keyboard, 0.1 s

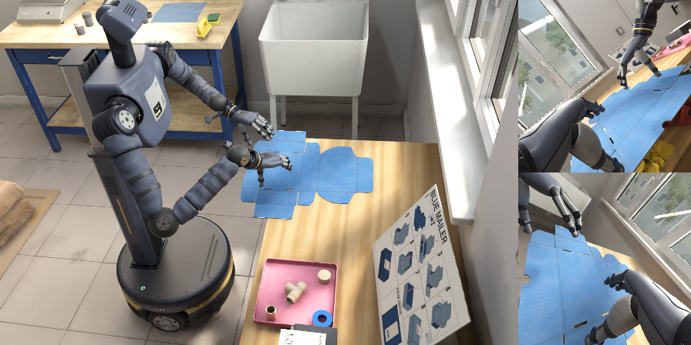R -48 1119 1274, 15 98 11, 77 -18 61, 96, tips 16 -7 124, 21 102 125, 4 105 125, -12 104 122, -28 102 103. L -99 1114 1476, 44 85 -30, -71 53 46, 96, tips 15 9 123, 21 -103 125, 4 -103 125, -13 -103 122, -28 -103 103. Base. Camera 1961, -6 65 75, 100 9 0

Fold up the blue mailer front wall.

R> d3 w5 k1 q3 x7 thumb -1 -6 -2 index 0 3 -2 middle 0 1 0 ring 0 -1 0 little 0 0 -1 L> a7 r2 s5 k1 e1 l3 x4 thumb -1 -2 0 index 0 3 0 middle 0 -2 0 ring 0 2 0
